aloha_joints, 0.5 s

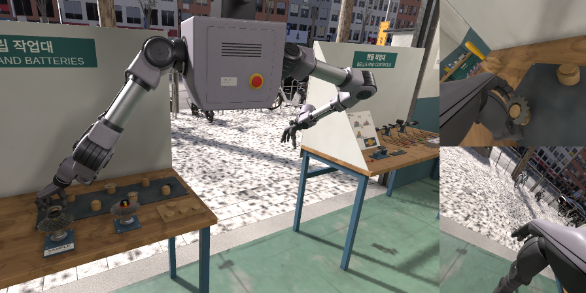R joints -44 74 109 23 -23 53, 372 -510 202, 0 0 -100, 100 0 0, 96, tips 15 -12 123, 26 105 124, 5 106 125, -16 106 122, -40 102 103. L joints -18 37 73 -4 -48 88, 287 644 44, 0 1 -100, -31 -95 -1, 60, tips 14 -10 125, 24 -85 126, 5 -85 125, -11 -40 59, -27 -38 54. Torso joints 658. Base. Camera -837 320 666, 89 -31 -33, -32 -95 3
[-0.315, 0.641, 1.270, -0.069, -0.830, 1.544, 0.63, 0.014, -0.010, 0.125, 0.024, -0.085, 0.126, 0.005, -0.085, 0.125, -0.011, -0.040, 0.059, -0.027, -0.038, 0.054, -0.768, 1.294, 1.896, 0.399, -0.397, 0.920, 1.00, 0.015, -0.012, 0.123, 0.026, 0.105, 0.124, 0.005, 0.106, 0.125, -0.016, 0.106, 0.122, -0.040, 0.102, 0.103, 0.658, 0.000, 0.000, 0.000]

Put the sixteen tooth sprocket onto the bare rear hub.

[-0.604, 0.826, 1.751, 0.007, -1.125, 1.788, 0.48, 0.015, -0.019, 0.124, 0.024, -0.080, 0.126, 0.005, -0.080, 0.125, -0.011, -0.041, 0.057, -0.027, -0.040, 0.051, -0.772, 1.298, 1.895, 0.393, -0.393, 0.929, 1.00, 0.015, -0.012, 0.123, 0.026, 0.105, 0.124, 0.005, 0.106, 0.125, -0.016, 0.106, 0.122, -0.040, 0.102, 0.103, 0.658, 0.000, 0.000, 0.000]
